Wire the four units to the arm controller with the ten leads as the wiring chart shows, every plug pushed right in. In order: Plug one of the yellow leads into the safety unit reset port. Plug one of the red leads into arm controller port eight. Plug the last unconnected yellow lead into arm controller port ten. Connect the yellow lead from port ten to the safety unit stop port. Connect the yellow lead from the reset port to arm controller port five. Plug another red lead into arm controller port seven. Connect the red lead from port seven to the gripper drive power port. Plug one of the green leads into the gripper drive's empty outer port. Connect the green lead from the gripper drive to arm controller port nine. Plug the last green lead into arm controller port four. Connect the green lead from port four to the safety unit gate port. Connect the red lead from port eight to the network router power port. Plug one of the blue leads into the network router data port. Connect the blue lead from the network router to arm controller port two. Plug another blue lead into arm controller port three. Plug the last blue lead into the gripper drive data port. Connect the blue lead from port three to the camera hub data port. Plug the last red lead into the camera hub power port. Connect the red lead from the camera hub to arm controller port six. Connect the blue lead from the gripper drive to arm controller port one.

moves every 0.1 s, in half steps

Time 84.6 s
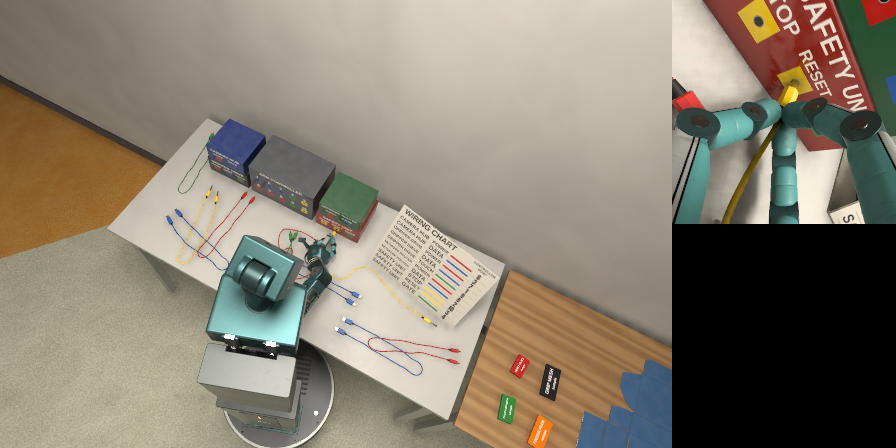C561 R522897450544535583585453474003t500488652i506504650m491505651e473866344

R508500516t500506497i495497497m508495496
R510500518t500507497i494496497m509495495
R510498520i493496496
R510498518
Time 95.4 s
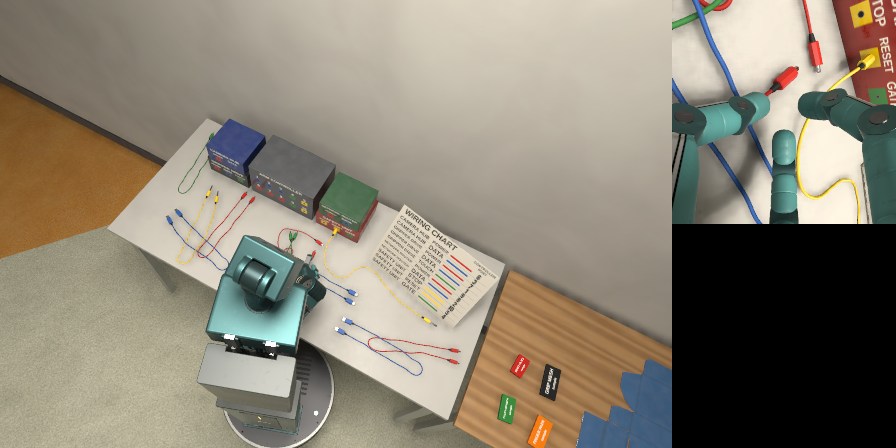C561 R501895422521562575592461507024t500479652i518510653m482510652e461863332

R513502554508510498500
R515504556510512498500
R513510552510512498500
R509516538506508498500
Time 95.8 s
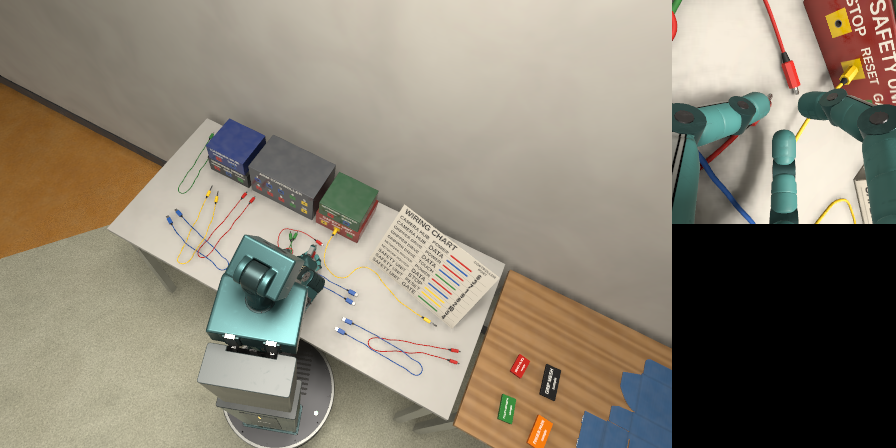C561 R504896433528557577591459497024t500479652i518510653m482510652e466865334

R504524520504504498500
R500534502502502500500
R498534494
R498526494
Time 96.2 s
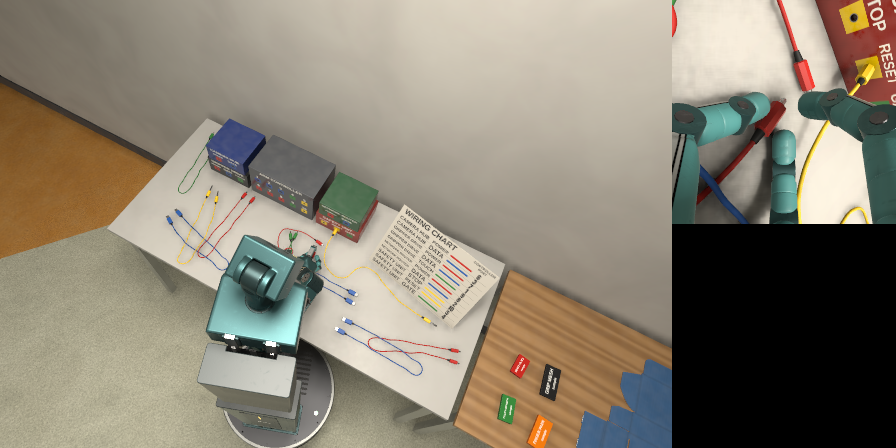C561 R504902434529556577591459495024t500479652i518510653m482510652e466865334

R498514496
hold
hold
Rt500501501i497499500m501499501
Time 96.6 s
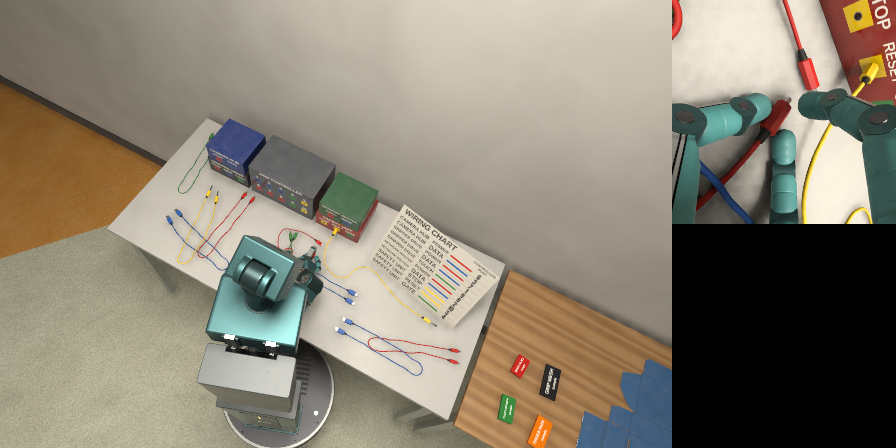C561 R504903434529556578591459495023t500481652i518510653m483510652e466864334

R500506500t500504501i496497500m503498501
hold
R500506500t500504500i495497500m504498500
R500506500t500503499i496498498m504498498
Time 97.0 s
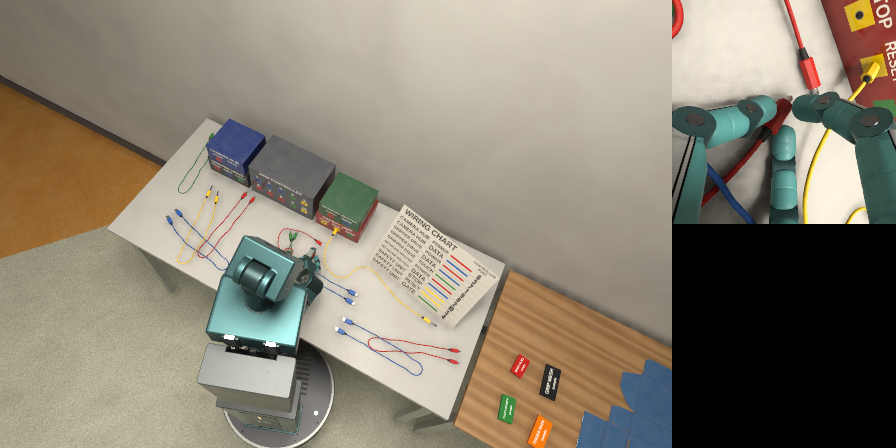C561 R504904434529556578591459495014t500485653i513508653m486508653e466864334

R500508500t500507497i492495496m508495496
Rt500510495i489493493m513493493
R500508500
Ri494497497
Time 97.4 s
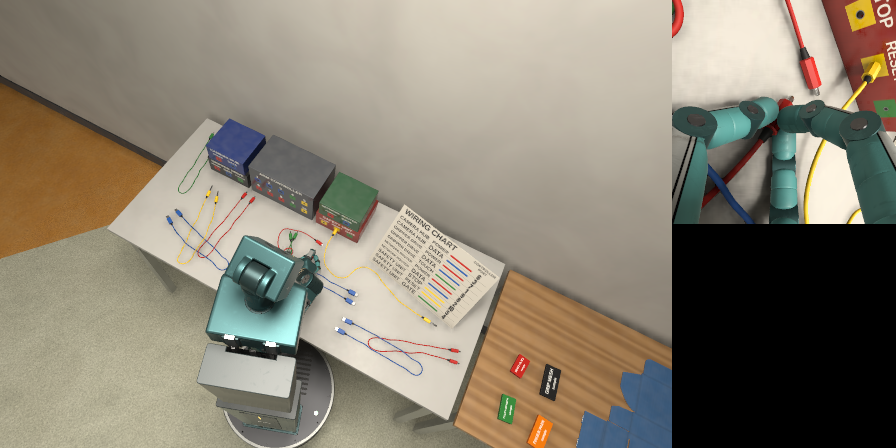C561 R504904434530555578591459495004t500486652i503502647m488507652e466864334

hold
R500504500
R498494498
R498482496
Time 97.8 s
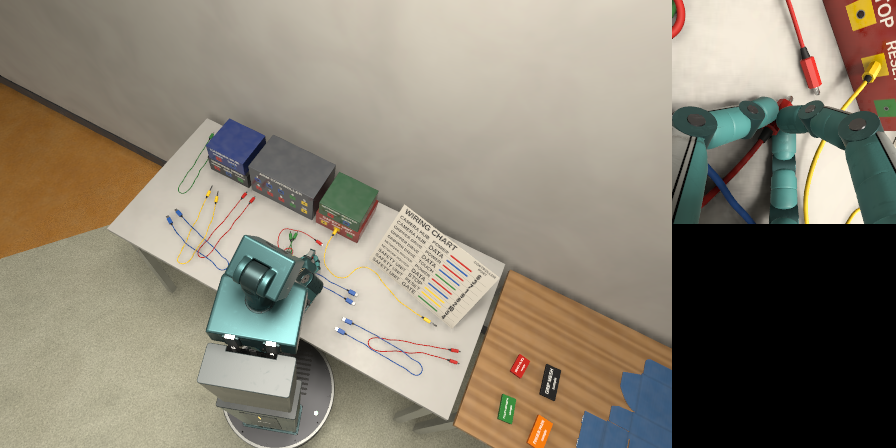C561 R504903434529556577591459495004t500486652i503502647m487507652e466864334

R500472496498498500500t500507497i500500501m510494495
R500472494t500506497i502501501m508495496
R500474496
R498478496t500506497
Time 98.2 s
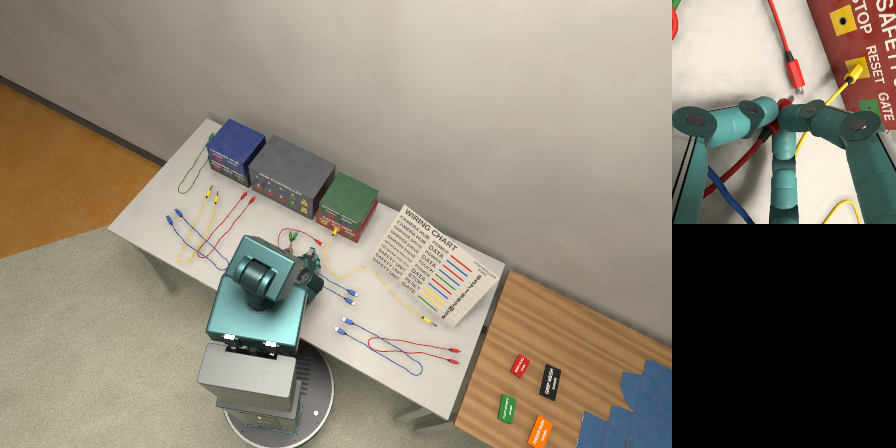C561 R504897432529557577591459497006t500486652i504502648m487507652e466864334

R500486498t500505498i503502501m506496497
Rt500504499i503502502m505497498
hold
hold
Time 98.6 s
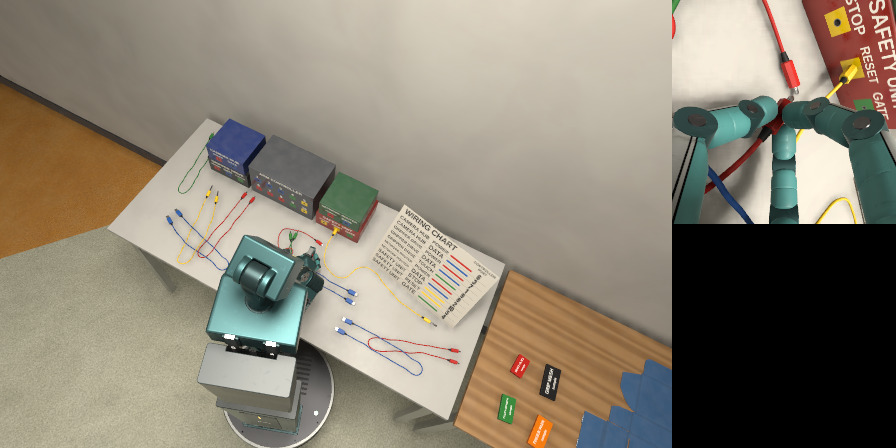C561 R504896432529557577591459496008t500486653i507504650m487508652e466864334

R498494506504502498500
R496488514508504494500
R496480522514506490500t500504498i501501500
R497472526518508488500i501501501m505497498
